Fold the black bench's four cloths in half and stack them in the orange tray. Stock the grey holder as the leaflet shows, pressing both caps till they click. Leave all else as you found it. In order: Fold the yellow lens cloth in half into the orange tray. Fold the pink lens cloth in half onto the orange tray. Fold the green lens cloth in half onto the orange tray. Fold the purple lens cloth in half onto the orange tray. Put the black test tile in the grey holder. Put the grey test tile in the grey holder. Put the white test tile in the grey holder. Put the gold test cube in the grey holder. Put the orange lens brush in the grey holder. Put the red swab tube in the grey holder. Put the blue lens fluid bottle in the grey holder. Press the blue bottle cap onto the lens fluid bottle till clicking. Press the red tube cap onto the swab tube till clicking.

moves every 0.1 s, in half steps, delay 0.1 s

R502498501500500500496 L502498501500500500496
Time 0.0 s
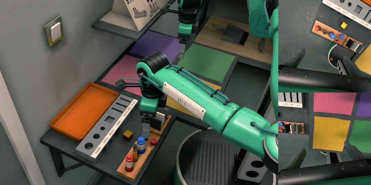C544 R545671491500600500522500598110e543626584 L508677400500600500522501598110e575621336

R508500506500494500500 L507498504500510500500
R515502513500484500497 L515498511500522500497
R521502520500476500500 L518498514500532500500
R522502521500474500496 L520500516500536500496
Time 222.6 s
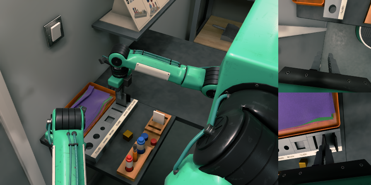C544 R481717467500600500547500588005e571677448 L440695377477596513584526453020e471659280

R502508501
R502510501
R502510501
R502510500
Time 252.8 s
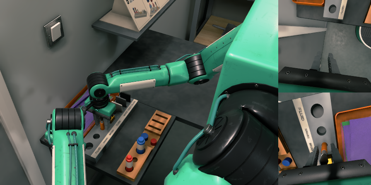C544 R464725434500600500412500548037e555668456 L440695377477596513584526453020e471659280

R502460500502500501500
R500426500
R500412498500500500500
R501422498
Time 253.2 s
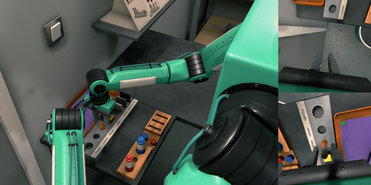C544 R464717434499600501412499548037e555667458 L440695377477596513584526453020e471659280

R501454498
R502482500
hold
hold
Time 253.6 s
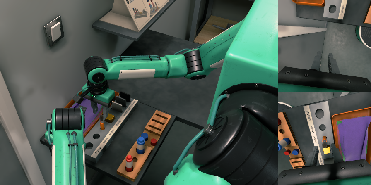C544 R464706434500600500412500548037e553665460 L440695377477596513584526453020e471659280

R520500471500500500503
R537500442
R548498428
R546498429
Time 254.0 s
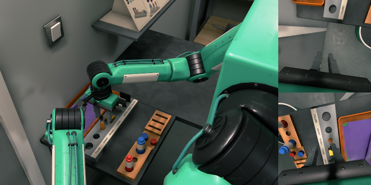C544 R468707427500600500412500548040e555667458 L440695377477596513584526453020e471659280

R546498429
R546500429500500500503
R545500431
R547500431
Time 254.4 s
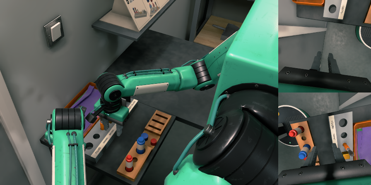C544 R479707410499600501412499548043e560673451 L440695377477596513584526453020e471659280

R547498431
R547500431
R546514437
R542524444
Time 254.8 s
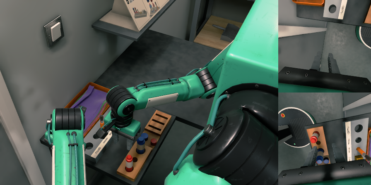C544 R488707396499600501412499548043e564676445 L440695377477596513584526453020e471659280

R527520467
R512506489
hold
hold
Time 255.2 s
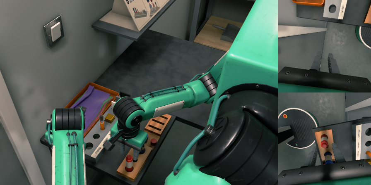C544 R491710391500600500412499548043e566678442 L440695377477596513584526453020e471659280

hold
hold
R502516501
R502534501
R504544501
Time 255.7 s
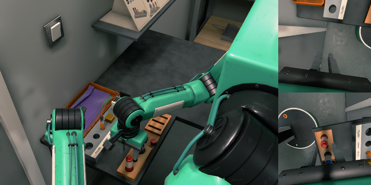C544 R491713391500600500412500548043e567678443 L440695377477596513584526453020e471659280

R502542500
R502542500
R504538499
R504524501
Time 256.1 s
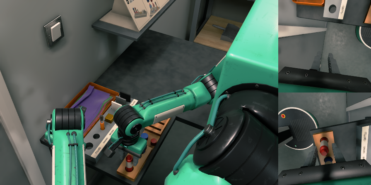C544 R491721391500600500412500548043e569678442 L440695377477596513584526453020e471659280

hold
hold
R502498500
R502498500500500500460
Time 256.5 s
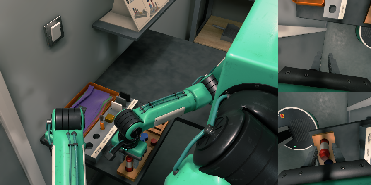C544 R492724391500600500412500548043e569679442 L440695377477596513584526453020e471659280

R502498500500500500460
R502498500500500500470
hold
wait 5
R502490501
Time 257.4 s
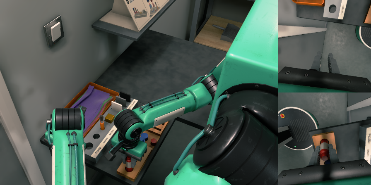C544 R492724391500600500412500548023e569679442 L440695377477596513584526453020e471659280

R502480501
R502474500
R502472500
R498462500
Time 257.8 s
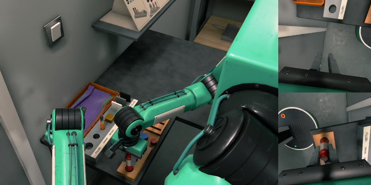C544 R491719391500600500412500548023e568678442 L440695377477596513584526453020e471659280

R491456506
R470466520
R451480535
R440488541
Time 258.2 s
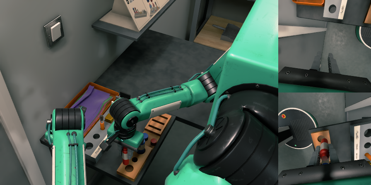C544 R485713395500600500412500548023e563676444 L440695377477596513584526453020e471659280

R439490544
R450494547e470484511
R459498553e481486515
R467500558
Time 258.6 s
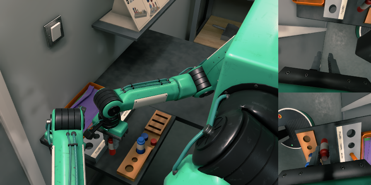C544 R475712403500600500412500548023e557673445 L440695377477596513584526453020e471659280

R467498558
R465498558
R464500556
R466504547
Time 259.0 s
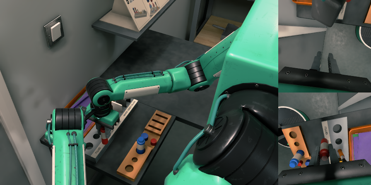C544 R467712415500600500412500548023e554670450 L440695377477596513584526453020e471659280

R470508536
R470508530
R472508527
R482504519
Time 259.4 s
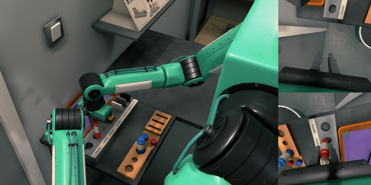C544 R459714424500600500412500548023e548666452 L440695377477596513584526453020e471659280

hold
hold
hold
hold
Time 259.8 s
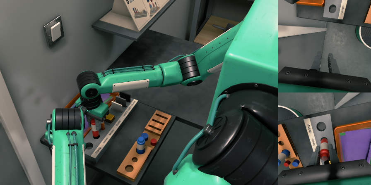C544 R459714425500600501412500548023e548666452 L440695377477596513584526453020e471659280

hold
R502502501
R504506499
R504508499
R504510499
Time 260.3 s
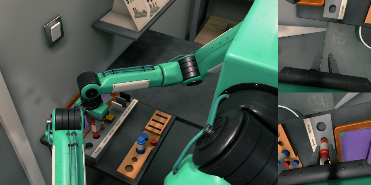C544 R459715425500600500412500548023e548666452 L440695377477596513584526453020e471659280

R502510501
R502510501
R502510501
R502510500
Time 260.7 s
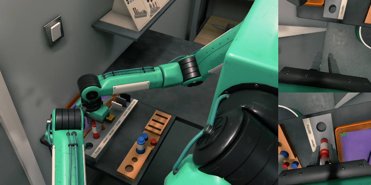C544 R459718425500600500412500548023e548666452 L440695377477596513584526453020e471659280

R502510500
R502510500
R504510501
R502510501
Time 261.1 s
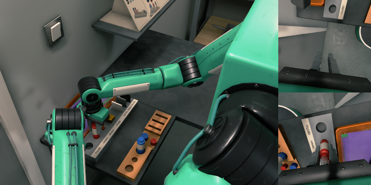C544 R459720425500600500412500548023e548667451 L440695377477596513584526453020e471659280

R502510501
R502510500
R502510500
R502508500
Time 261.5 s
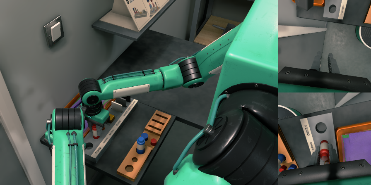C544 R459723425500600500412500548023e549667451 L440695377477596513584526453020e471659280

R502508500
R502510500
R502498500
hold
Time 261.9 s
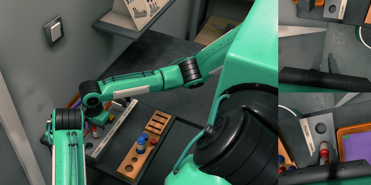C544 R459724425500600501412500548023e549667450 L440694377477596513584526453020e471659280

hold
hold
hold
hold
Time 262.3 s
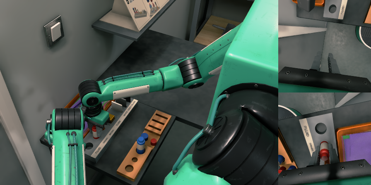C544 R459724425500600501412500548023e549667450 L440695377477596513584526453020e471659280

R502498501500500500508
R502498501498500500520
hold
R502494500
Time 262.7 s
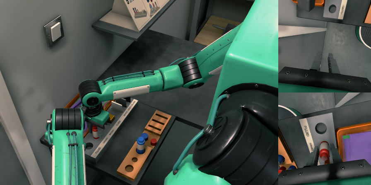C544 R459724425500600500412500548043e549667451 L440695377477596513584526453020e471659280

R502466500
R502436500
R502424501
R502432501500498500503
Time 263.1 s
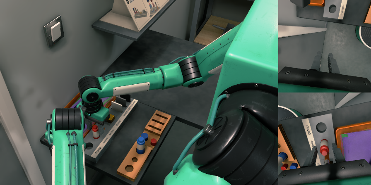C544 R459718424500600500412500548043e548666452 L440695377477596513584526453020e471659280

R502458500
R502484500
hold
hold
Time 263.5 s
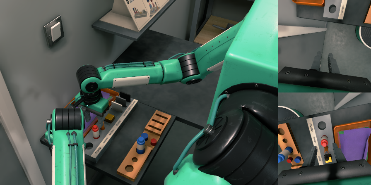C544 R459709425500600500412500547046e547665454 L440695377477596513584526453020e471659280

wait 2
R538498489
R575498478
R594498471
R592498471500500500503
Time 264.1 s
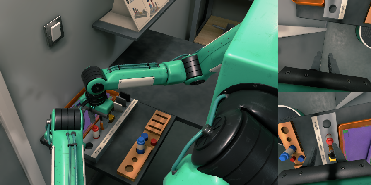C544 R468708422499600500412500547046e557669455 L440695377477596513584526453020e471659280

R590498472
R588498472
R588500472
R588502474
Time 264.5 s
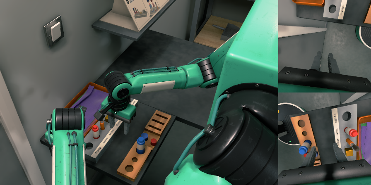C544 R484708416499600500412499547049e567673456 L440695377477596513584526453020e471659280

R583510478
R568518485
R541516492
hold
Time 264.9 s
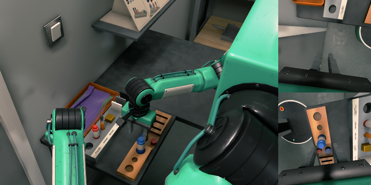C544 R501710412499600500412500547049e580675457 L440695377477596513584526453020e471659280

hold
hold
R502516500
R502534500
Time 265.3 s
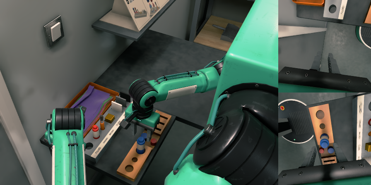C544 R502711411500600500412500547049e581675458 L440695377477596513584526453020e471659280

R502542500
R500542500
R502540500
R502538500
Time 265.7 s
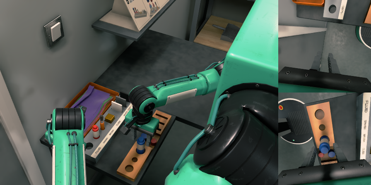C544 R502720411500600500412500547049e583676457 L440695377477596513584526453020e471659280

R502524500
hold
hold
R502498500
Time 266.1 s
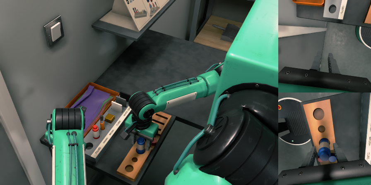C544 R502725411500600500412500547049e584676456 L440695377477596513584526453020e471659280

R502498500500500500460
R502498500500500500460
R502498500500500500461
hold
hold
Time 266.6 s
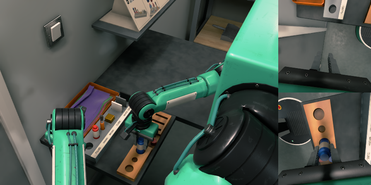C544 R502725411500600500412500547029e584676456 L440695377477596513584526453020e471659280

hold
R502490500
R502480500
R502474500
R502472500
R498462499
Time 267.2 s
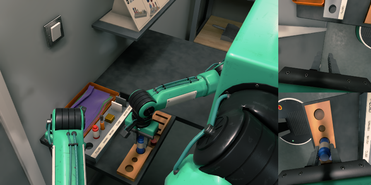C544 R502722411500600500412500547029e583676456 L440695377477596513584526453020e471659280

R489456498e480500493
R467466492
R447482484
R436490483
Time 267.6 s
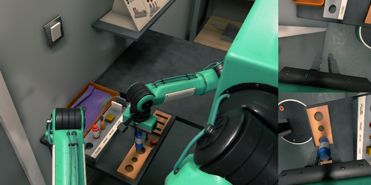C544 R497714410500600500412500547029e576676454 L440695377477596513584526453020e471659280

R436492483
R436492483
R436492483
R434496489
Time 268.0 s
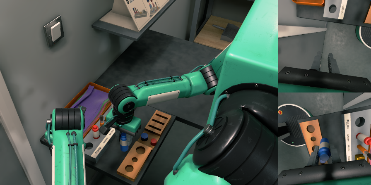C544 R483713406500600500412500547029e563674449 L440695377477596513584526453020e471659280

R432498498
R431500504
R432500506
R436504516
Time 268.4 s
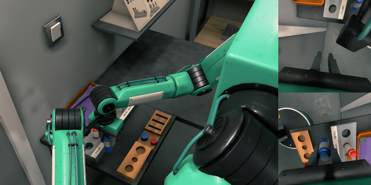C544 R468713406501600500412501547029e551670445 L440695377477596513584526453020e471659280

R441506527
R444508532
R447508529
R467504518
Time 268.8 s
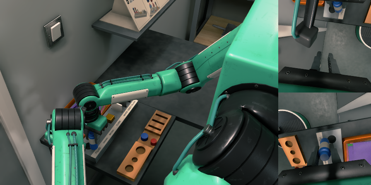C544 R455715411500600500412501547029e542665444 L440695377477596513584526453020e471659280

hold
R502496501
hold
R504498501
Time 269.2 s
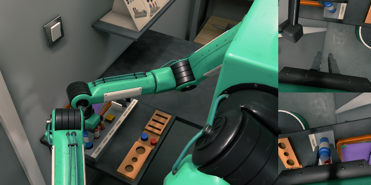C544 R452715413500600500412500547029e541665444 L440695377477596513584526453020e471659280

hold
R502502501
R502504501
R504508501
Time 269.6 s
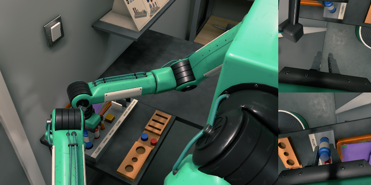C544 R452716413500600500412500547029e541665444 L440695377477596513584526453020e471659280

R504510501
R504510501
R502510501
R502510500
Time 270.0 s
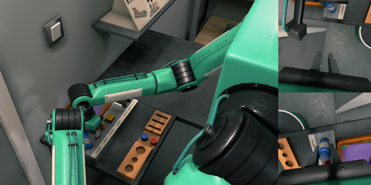C544 R453718413500600500412500547029e541665444 L440695377477596513584526453020e471659280

R502510500
R502508500
R502508501
R502508501
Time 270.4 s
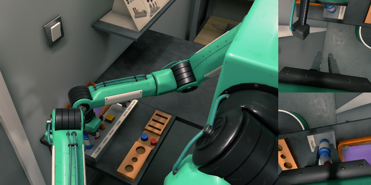C544 R453721413500600500412500547029e541666443 L440695377477596513584526453020e471659280

R502510501
R502510500
R502510500
R502510500
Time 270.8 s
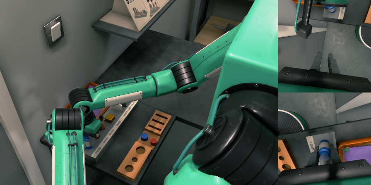C544 R453723413500600500412500547029e541666443 L440695377477596513584526453020e472659280

R504510501
R504510501
R502498501
hold
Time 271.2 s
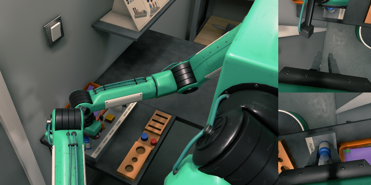C544 R453725413500600500412500547029e542666442 L440695377477596513584526453020e472659280

hold
hold
hold
hold
R504498501500502502504
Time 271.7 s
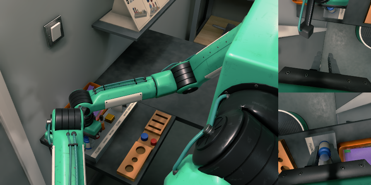C544 R453725413500600500412500547029e542666442 L440695377477596513584526453020e471659280

R504498501500502500516
R502498501500500500500
R502492500
R502464500
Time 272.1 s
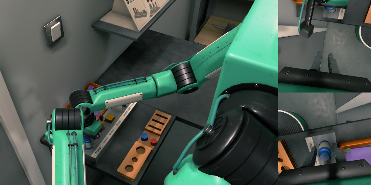C544 R453725413500600500412500547045e542666442 L440695377477596513584526453020e471659280

R502434500
R502420501
R502428501
R502456501
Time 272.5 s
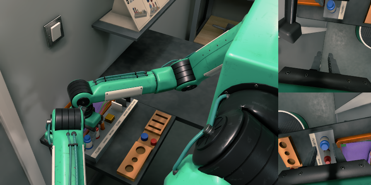C544 R453710413499600500412499547045e541664445 L440695377477596513584526453020e471659280

hold
hold
R502498500
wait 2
R544500510500518500497
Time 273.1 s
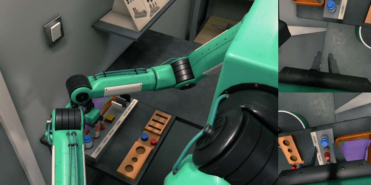C544 R453708413500600500412500547045e540664445 L440695377477596513584526453020e471659280

R584504516500534500500
R606506521500540500497
R606506521500540500500
R596516524500540500500
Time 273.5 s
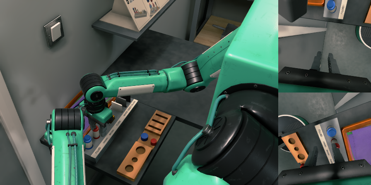C544 R469709416499600500425499566040e558672449 L440695377477596513584526453020e471659280

R587524526500538500500
R581528528500538500500
R580528526500536498500
R580528526500536498500
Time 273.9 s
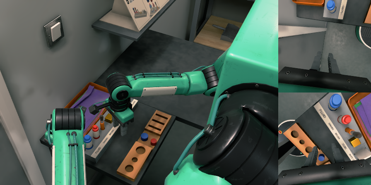C544 R486714421499600500446500584040e576678450 L440695377477596513584526453020e471659280

R576528525502536500500
R562532520502532500500
R549536515500526500500
R540538513500524500500
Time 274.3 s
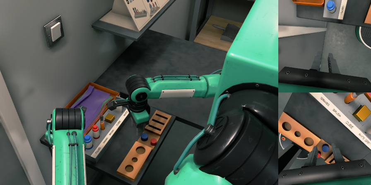C544 R500721426499600500468500595040e591680449 L440695377477596513584526453020e471659280

R535534510500522500500
R524520506
R511506503500504500500
hold
